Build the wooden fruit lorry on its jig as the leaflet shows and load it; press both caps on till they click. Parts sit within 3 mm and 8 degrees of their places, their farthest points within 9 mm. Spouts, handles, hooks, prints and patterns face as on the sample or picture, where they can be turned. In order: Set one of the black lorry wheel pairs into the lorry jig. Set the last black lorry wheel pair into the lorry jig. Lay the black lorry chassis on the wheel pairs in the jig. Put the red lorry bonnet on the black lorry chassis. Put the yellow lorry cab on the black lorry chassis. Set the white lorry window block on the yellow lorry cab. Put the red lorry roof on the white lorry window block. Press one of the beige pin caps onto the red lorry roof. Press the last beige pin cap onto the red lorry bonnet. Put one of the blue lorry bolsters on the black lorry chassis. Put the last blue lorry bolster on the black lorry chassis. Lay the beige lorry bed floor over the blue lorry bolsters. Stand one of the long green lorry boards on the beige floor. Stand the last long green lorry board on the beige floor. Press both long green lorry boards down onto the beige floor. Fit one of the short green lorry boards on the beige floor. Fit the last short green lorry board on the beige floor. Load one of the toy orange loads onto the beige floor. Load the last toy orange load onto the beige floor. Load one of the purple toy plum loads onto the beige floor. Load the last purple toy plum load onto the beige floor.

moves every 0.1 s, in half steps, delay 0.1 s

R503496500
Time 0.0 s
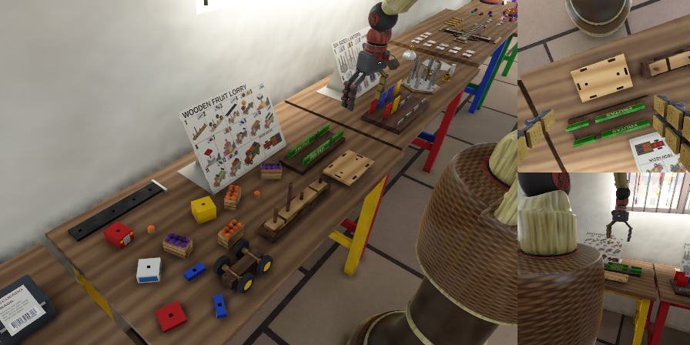C538 R592646532501600499417500444132e635498475

B500503500
B501509500
R503498497 B502519500
R499498496 B504529500
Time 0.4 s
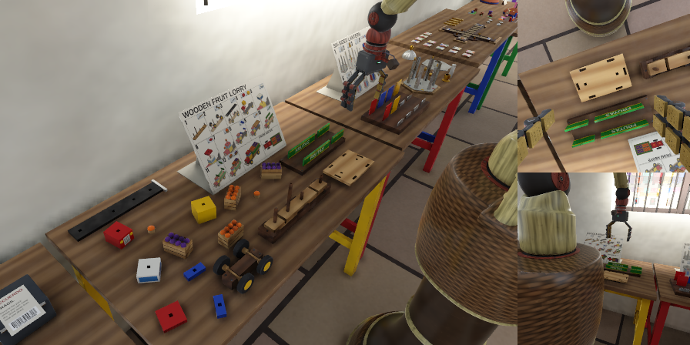C538 R591645531500600499417500444132e633498475

B505539500
B506548500
B507555499
B508561499
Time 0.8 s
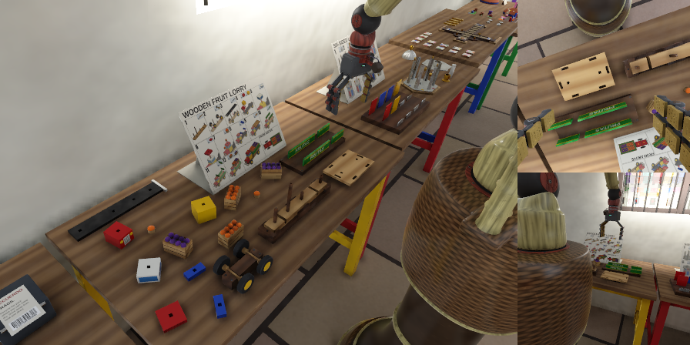C538 R576646523501600499417500444132e620499468

B508566500
B508570500
B509571500
B509571499
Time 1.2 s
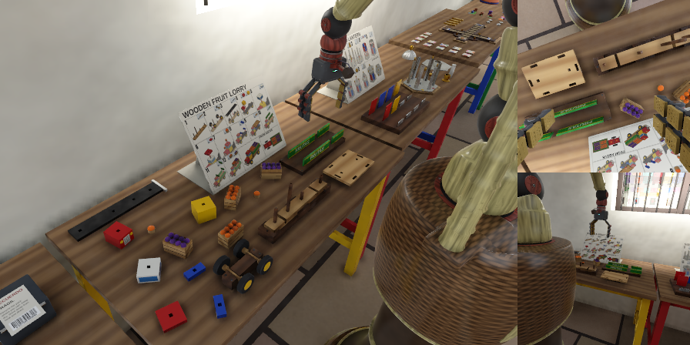C538 R552646511501600499417500444132e597498456

B508570499
B508567499
B508562500
B507557500
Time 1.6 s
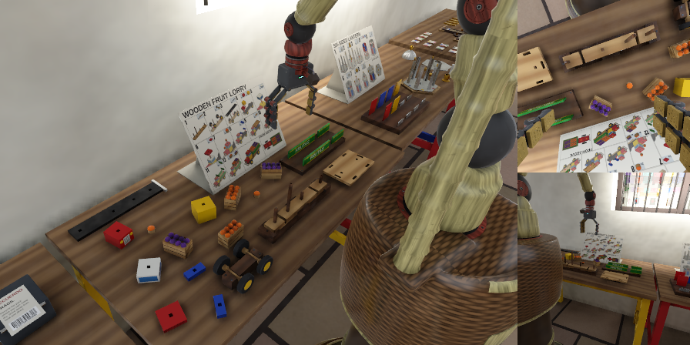C538 R527646498501600500417501444132e572498443

B506550500
B505542500
B504533500
B503523500
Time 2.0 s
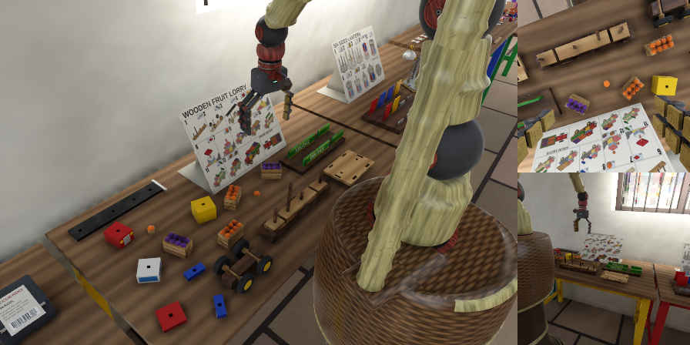C538 R510646490501600500417501444132e554498434

B501512500
hold
hold
hold
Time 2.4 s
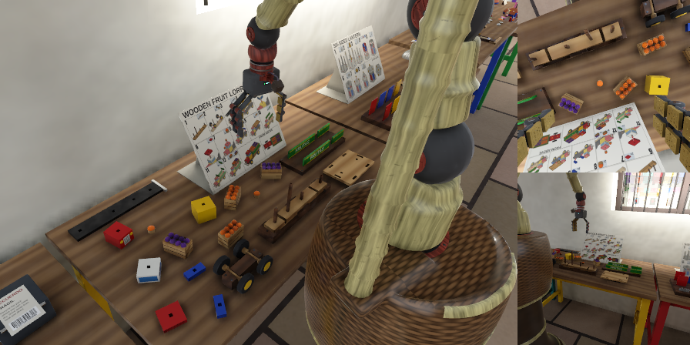C538 R507646488501600499417500444132e548498431

hold
hold
R499502490500502500494
R501506480500504500500
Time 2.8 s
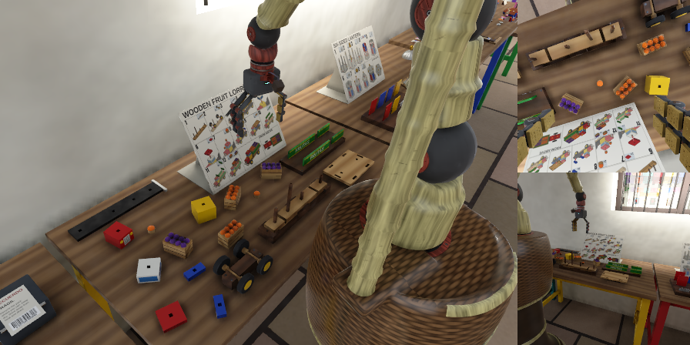C538 R506646488501600499417500444132e548498431

R500516459500508500500
R495526439500514500500
R487538416501526501500
R483546398501540501500
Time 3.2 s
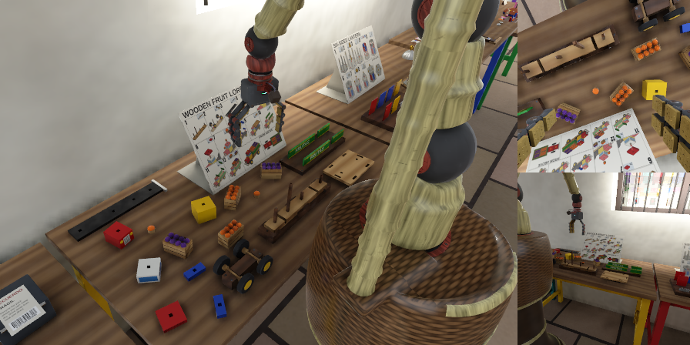C538 R505650478501600500413501451126e547499429

R482552385499552501500
R482556382499560501500
R481556381499564501500
R482558379499564501500
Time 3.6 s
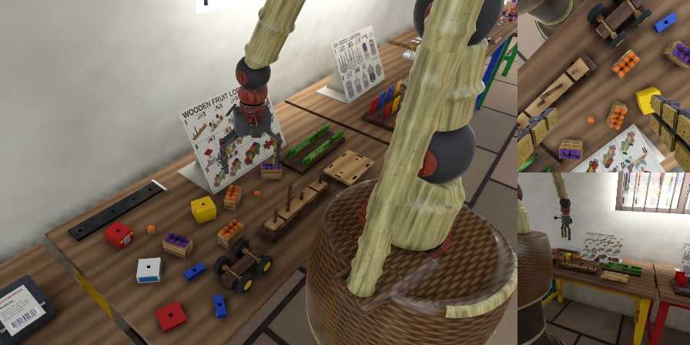C538 R501661456502600500401502486126e540500423

R481556378500566503500
R481556378498566504500
R481558378498564504500
R481560381497560503500
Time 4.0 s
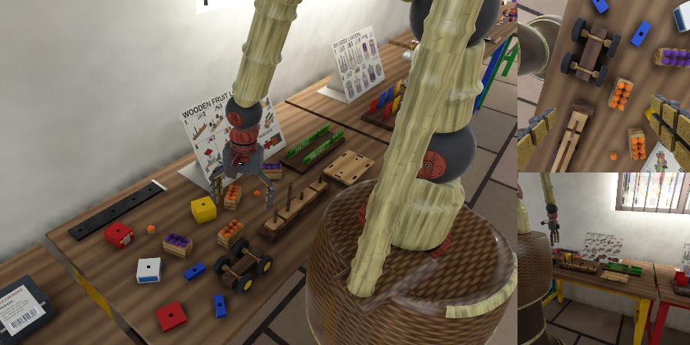C538 R496673432501600501405501532126e530505415

R483562386499552501500
R484564399497540503500
R489566422497524503500
R493562449499512501500
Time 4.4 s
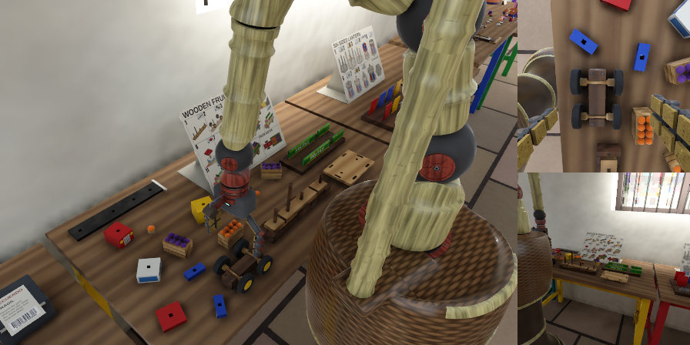C538 R493687410501600501421500561126e517514405

R496546476499504501500
R500530492
R503512500
hold
